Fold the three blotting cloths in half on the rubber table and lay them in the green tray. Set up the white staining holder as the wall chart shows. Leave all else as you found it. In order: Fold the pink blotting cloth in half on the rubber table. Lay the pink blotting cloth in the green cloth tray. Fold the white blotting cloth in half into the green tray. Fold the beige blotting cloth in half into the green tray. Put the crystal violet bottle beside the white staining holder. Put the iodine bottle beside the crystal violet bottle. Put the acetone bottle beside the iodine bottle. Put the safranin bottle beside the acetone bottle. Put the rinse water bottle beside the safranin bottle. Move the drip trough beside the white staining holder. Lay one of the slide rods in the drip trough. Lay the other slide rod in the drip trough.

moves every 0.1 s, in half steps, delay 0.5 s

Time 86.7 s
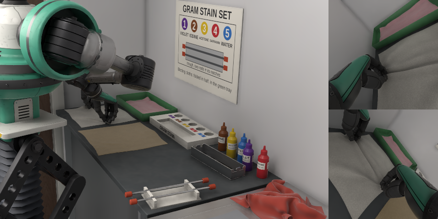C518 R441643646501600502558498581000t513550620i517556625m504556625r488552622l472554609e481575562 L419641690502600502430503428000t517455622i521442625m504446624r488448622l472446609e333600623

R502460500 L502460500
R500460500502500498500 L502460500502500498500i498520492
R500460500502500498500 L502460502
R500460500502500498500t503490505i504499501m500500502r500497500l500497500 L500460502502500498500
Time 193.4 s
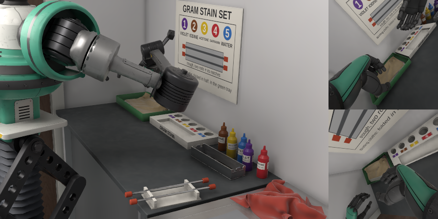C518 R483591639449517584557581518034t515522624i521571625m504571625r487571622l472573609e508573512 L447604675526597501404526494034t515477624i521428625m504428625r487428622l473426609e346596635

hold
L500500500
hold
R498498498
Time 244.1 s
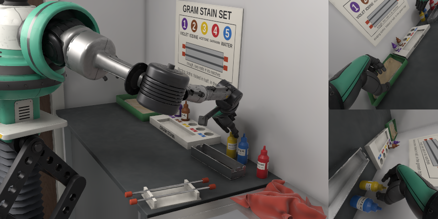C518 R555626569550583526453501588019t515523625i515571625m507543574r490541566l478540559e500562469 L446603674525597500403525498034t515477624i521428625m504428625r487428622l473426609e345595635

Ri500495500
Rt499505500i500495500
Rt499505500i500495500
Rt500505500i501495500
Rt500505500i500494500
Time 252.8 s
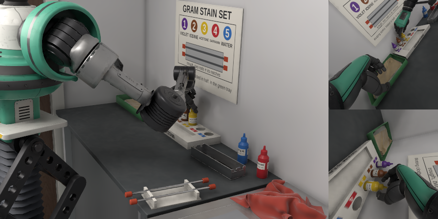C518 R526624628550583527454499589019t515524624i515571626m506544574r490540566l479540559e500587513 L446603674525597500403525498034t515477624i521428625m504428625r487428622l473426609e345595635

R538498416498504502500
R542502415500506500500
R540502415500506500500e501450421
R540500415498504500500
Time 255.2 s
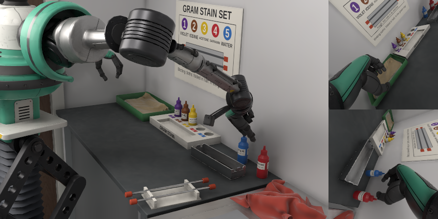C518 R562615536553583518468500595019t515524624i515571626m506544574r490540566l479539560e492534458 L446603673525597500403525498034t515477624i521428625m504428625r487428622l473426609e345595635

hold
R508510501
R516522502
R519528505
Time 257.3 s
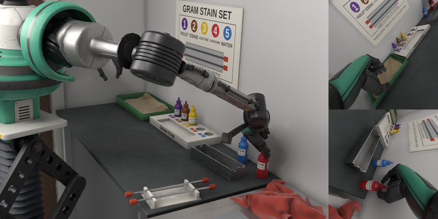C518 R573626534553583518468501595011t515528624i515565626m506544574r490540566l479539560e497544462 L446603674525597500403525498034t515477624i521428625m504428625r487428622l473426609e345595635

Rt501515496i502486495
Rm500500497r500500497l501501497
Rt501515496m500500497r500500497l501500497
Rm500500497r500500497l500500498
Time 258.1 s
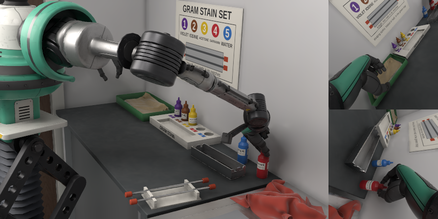C518 R573626534553583518468501595006t515531624i516560625m506544571r490540562l479539556e497544462 L446603674525597500403525498034t515477624i521428625m504428625r487428622l473426609e345595635

R500482500m500500497l500501498
R495472497m500500497r499501499
R491466495
R491464495
R488464498m500501499r500501499l500501499
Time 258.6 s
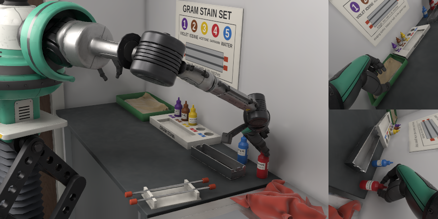C518 R573626534553583518468501595006t515531624i516560625m507544566r491541558l479540553e497544462 L446603674525597500403525498034t515477624i521428625m504428625r487428622l473426609e345595635

R478472499
R466482501
R458488502
R459488510
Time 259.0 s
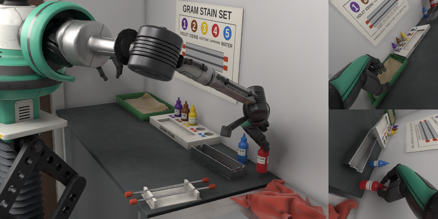C518 R571619533553583518468501595006t515531624i516560625m507544564r490541557l478541552e495540460 L446603674525597500403525498034t515477624i521428625m504428625r487428622l473426609e345595635

R457492539500498500500
R456496569500496500500
R454500588500494500500
R454498590500492500500
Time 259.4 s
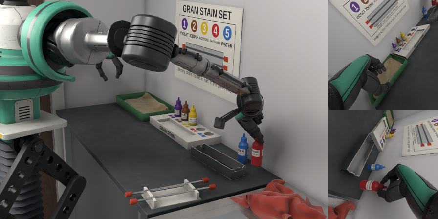C518 R567615533553583517468501595006t515531624i516560625m507545563r490542556l478542551e493536458 L446603674525597500403525498034t515477624i521428625m504428625r487428622l473426609e345595635

R452498590502492500500
R452498590502494500500
R452498590500494502500
R454496590500494502500
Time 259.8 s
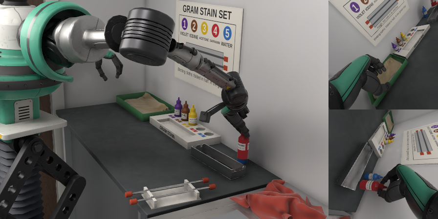C518 R558614543553583518466501594006t515531624i516560625m507545563r490542556l478542551e492533458 L446603673525597500403525498034t515477624i521428625m504428625r487428622l473426609e345595635

R456496589502494500500
R456496589502494498500e516588540
R454498588500494498500e515582550
R454496588500492500500
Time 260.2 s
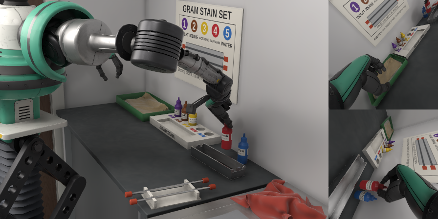C518 R547614564552583521461501592006t515531624i516560625m507545563r490542556l478542551e498542463 L446603674525597500403525498034t515477624i521428625m504428625r487428622l473426609e345595635

R454500588500492500500
R458498587500494500500
R477498578
R498500567
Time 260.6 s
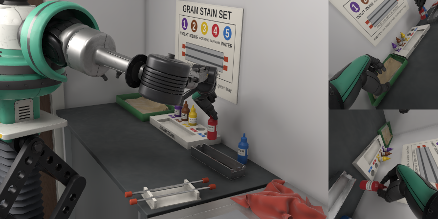C518 R539614580551583523458501591006t515531624i516560625m507545563r490542556l478542551e500556468 L446603674525597500403525498034t515477624i521428625m504428625r487428622l473426609e345595635

R511502561
R510502557
R510502543
R506506529
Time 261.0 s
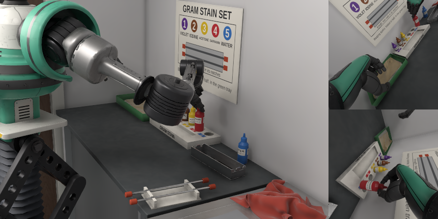C518 R530614598550583525454501589006t515531624i516560625m507545563r490542556l478542551e503572482 L446603674525597500403525498034t515477624i521428625m504428625r487428622l473426609e345595635

R507508521
R507508519
R504504514
R501500506
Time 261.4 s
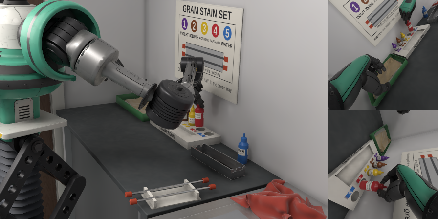C518 R532615612549583525454501589006t515531624i516560625m507545563r490542556l478542551e504579498 L446603674525597500403525498034t515477624i521428625m504428625r487428622l473426609e345595635

hold
hold
hold
hold
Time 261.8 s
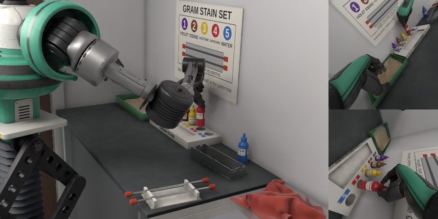C518 R533617616549583525454501589006t515531624i516560625m507545563r490542556l478542551e504581503 L446603674525597500403525498034t515477624i521428625m504428625r487428622l473426609e345595635

R502504500
R502510502502500502500
R502514502503500504500
R502512502
R502510500500500502500
R500510500
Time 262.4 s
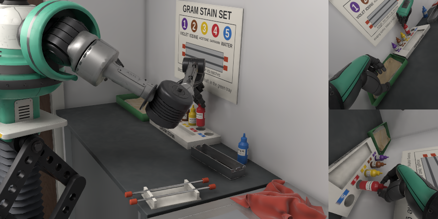C518 R533617616550583525454501589006t515531624i516560625m507545563r490542556l478542551e504581503 L446603674525597500403525498034t515477624i521428625m504428625r487428622l473426609e345595635

R500510500
R498510500
R498512500
R500514500
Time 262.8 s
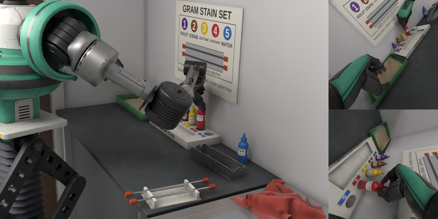C518 R534619616548584526454499589006t515531624i516560625m507545563r490542556l478542551e503582503 L446603674525597500403525498034t515477624i521428625m504428625r487428622l473426609e345595635

R500516500
R500514500
R500512500
R500508498
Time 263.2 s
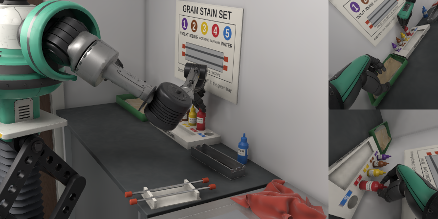C518 R534621616548584526454499589006t515531624i516560625m507545563r490542556l478542551e503582503 L446603674525597500403525498034t515477624i521428625m504428625r487428622l473426609e345595635

hold
Rt503515495i502487495r500501500
R500500500
hold
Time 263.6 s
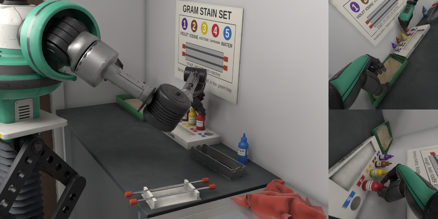C518 R534625616548584526454499589006t515531624i516560625m507545563r490542556l478542551e502583503 L446603674525597500403525498034t515477624i521428625m504428625r487428622l473426609e345595635

hold
hold
Rt501507498i501493498
Rt500499500i500499500
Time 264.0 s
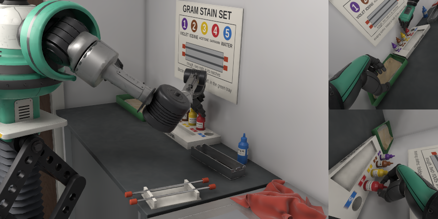C518 R534626616548584526454499589006t515532624i516560625m507545563r490543556l478542551e502584503 L446603674525597500403525498034t515477624i521428625m504428625r487428622l473426609e345595635

Ri500501500
Rt500499500i500502500
Rt501499500i500502500
Rt501498500i500503500
Rt500493500i499507500m500498503r500499502l500499503
Rm500499504r500498506
Rt500496500m500499507r500499505l501498506
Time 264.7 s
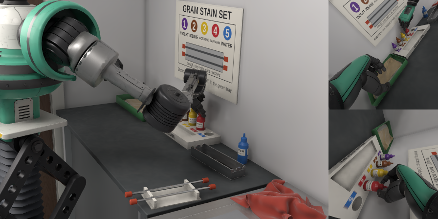C518 R534626616548584526454499589009t515530624i515563626m507545563r490543556l478542551e502584503 L446603674525597500403525498034t515477624i521428625m504428625r487428622l473426609e345595635

Rt500499500i500502500r500499503l500499504
Rm500500503r500500502l500500502
Rm499500502r500500502l500500502
Rm499500502r500500502
Rm500500502r500500502
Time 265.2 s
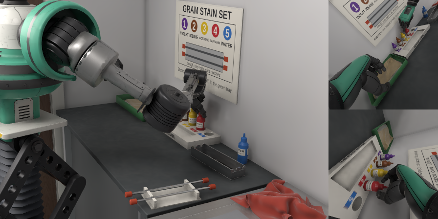C518 R534626616548584526454499589017t515524624i515568626m507544565r490542559l478541553e502584503 L446603674525597500403525498034t515477624i521428625m504428625r487428622l473426609e345595635

Rm500500502r500500502l501500501
Rm500500502l501500501
Rm500500502r500499501
R495492497r500499501l500500501
R487478492
R478462487
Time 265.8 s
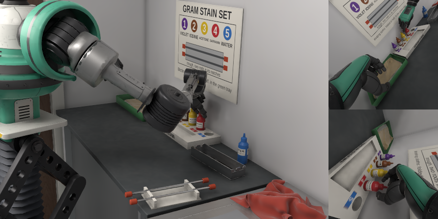C518 R534626616548584526454499589019t515523624i515571626m506543573r490541565l479539559e502584503 L446603674525597500403525498034t515477624i521428625m504428625r487428622l473426609e345595635

R471450484
R478454471
R493470451
R512486432
R529496421
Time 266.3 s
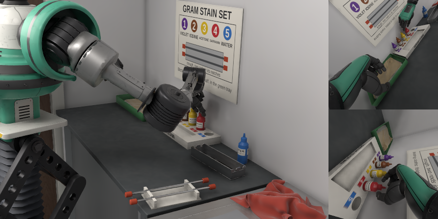C518 R531622615548584526454499589019t515523624i515571626m506543574r490540566l479539560e502582501 L446603674525597500403525498034t515477624i521428625m504428625r487428622l473426609e345595635

R538500416
R542502415498500498500
R542500415
R542500415
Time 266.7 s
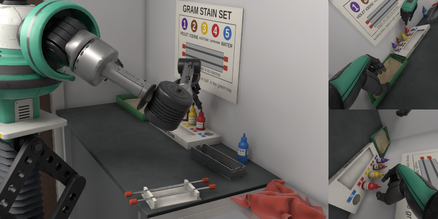C518 R529615607548584526454499589019t515523624i515571626m506543574r490540566l479539560e503579495 L446603674525597500403525498034t515477624i521428625m504428625r487428622l473426609e345595635

R542500415500500498500
R542502415
R542504415
R542502415
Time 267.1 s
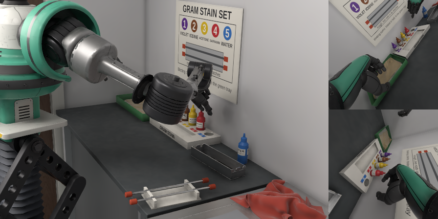C518 R537615590549583526454500589019t515523624i515571626m506543574r490540566l479539560e502570480 L446603673525597500403525498034t515477624i521428625m504428625r487428622l473426609e345595635

R540504427498500500500
R535506448
R531512465
R530512471500500500500
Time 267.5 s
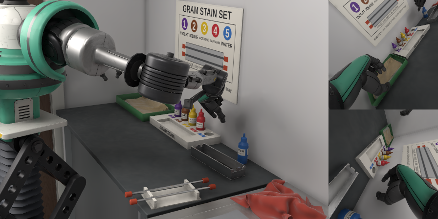C518 R546615570550583526453500588019t515523624i515571626m506543574r490540566l479539560e499551466 L446603674525597500403525498034t515477624i521428625m504428625r487428622l473426609e345595635

R523510480
R511504490
hold
R500498500
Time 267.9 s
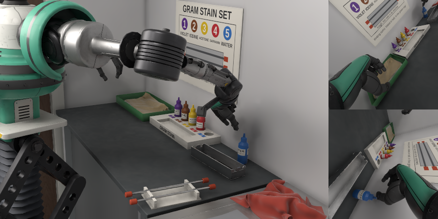C518 R553616559550583526453500588019t515523624i515571626m506543574r490540566l479539560e498543464 L446603674525597500403525498034t515477624i521428625m504428625r487428622l473426609e345595635

hold
R504506501
R511516504
R515524506
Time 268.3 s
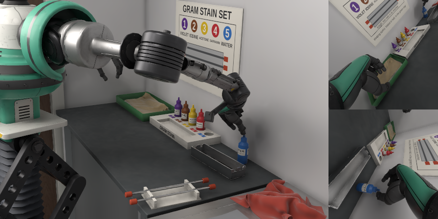C518 R557617556550583526453500588019t515523624i515571626m506543574r490540566l479539560e498544464 L446603674525597500403525498034t515477624i521428625m504428625r487428622l473426609e345595635

R517528508
R515524508
R511518506
R509514505500500498500
R508514503
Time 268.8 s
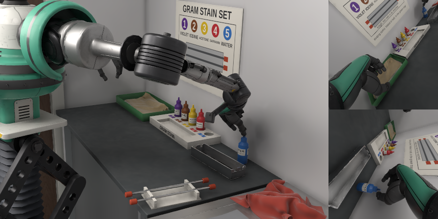C518 R558619556550583526453500588019t515523624i515571626m506543574r490540566l479539560e499546464 L446603674525597500403525498034t515477624i521428625m504428625r487428622l473426609e345595635

R505510503
R504504501
hold
hold
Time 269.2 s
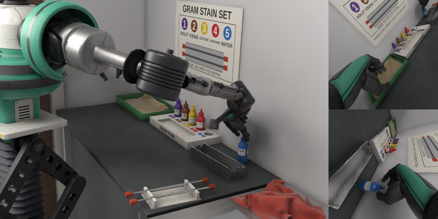C518 R561624558549583526453500588019t515523624i515571626m506543574r490540566l479539560e499555467 L446603674525597500403525498034t515477624i521428625m504428625r487428622l473426609e345595635

hold
Rt500504500i500494500
hold
Rt500504500i500494500
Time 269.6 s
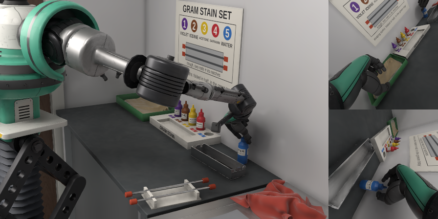C518 R563626558550583526453501588019t515523624i515571626m506543574r490540566l479539560e500557468 L446603674525597500403525498034t515477624i521428625m504428625r487428622l473426609e345595635

Rt500504500i501494500
Ri501494500
Rt500504500i501494500
Rt500504500i500495500
Rt500503499i500495498
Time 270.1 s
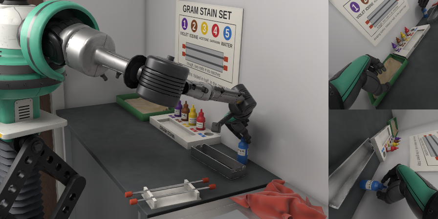C518 R563626558550583526453501588013t515527624i515566626m506543574r490540566l479539560e500557468 L446603674525597500403525498034t515477624i521428625m504428625r487428622l473426609e345595635

Rt500508497i501490496m500500498r500501498l500500498
Rt501514495i502486494m500500497r500500497
Ri502487495m500500497l501500497
Rt501514496m500500497r500500497
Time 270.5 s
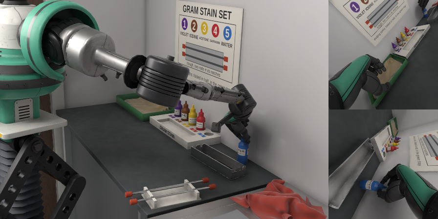C518 R563626558550583526453501588007t515530625i516561626m506543574r490540566l479539560e500557467 L446603674525597500403525498034t515477624i521428625m504428625r487428622l473426609e345595635

Rm500500497r500500497l501501498
Rm500500497r500500497l500500498
hold
R498494500m500500497r500500497l500500498
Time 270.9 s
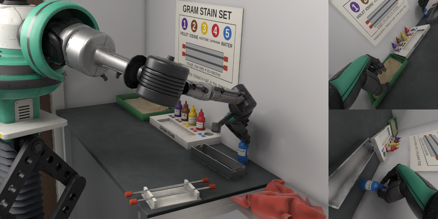C518 R563626558550583526453501588006t515530624i516559625m506544572r490540564l478539558e500557468 L446603674525597500403525498034t515477624i521428625m504428625r487428622l473426609e345595635

R498488500
R498478500m500500497r500501497l500501498
R498470500
R498466498m500500497l500501498
R496466499m500501498r499501499
R487466508
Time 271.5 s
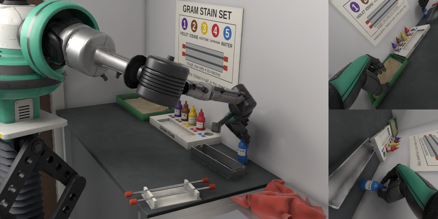C518 R562626558550583526453501588006t515530624i516559625m507544568r491540560l479540554e500557467 L446603674525597500403525498034t515477624i521428625m504428625r487428622l473426609e345595635

R471468522
R460476544r500502499l500501500
R455488565
R457496581
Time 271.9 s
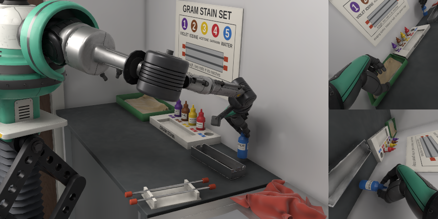C518 R562621558550583526453501588006t515530624i516559625m507544564r491541557l478541552e500553466 L446603674525597500403525498034t515477624i521428625m504428625r487428622l473426609e345595635

R460498585e516552538
R460498585e517550546
R458496585
R456498585
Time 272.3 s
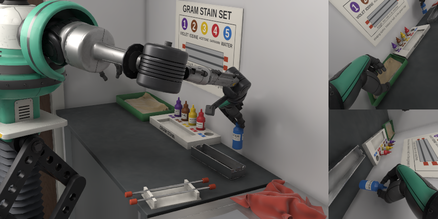C518 R557615563550583526453501588006t515530624i516559625m507545563r490542556l478541551e499550466 L446603673525597500403525498034t515477624i521428625m504428625r487428622l473426609e345595635

R458496583
R466500572
R483504551
R495510533
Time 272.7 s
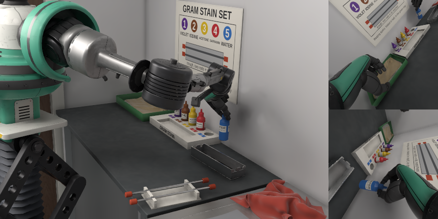C518 R548614582550583525453501588006t515530624i516559625m507545563r490543556l478542551e503564476 L446603674525597500403525498034t515477624i521428625m504428625r487428622l473426609e345595635

R498512527
R499508520
R500502512
hold
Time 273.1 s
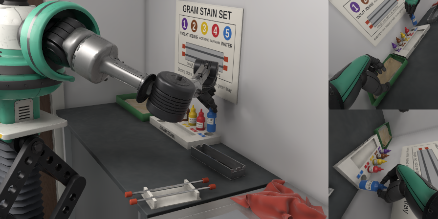C518 R540615598550583525454501589006t515530624i516559625m507545563r490543556l478542551e505572487 L446603674525597500403525498034t515477624i521428625m504428625r487428622l473426609e345595635

hold
hold
R500504500
R500510502
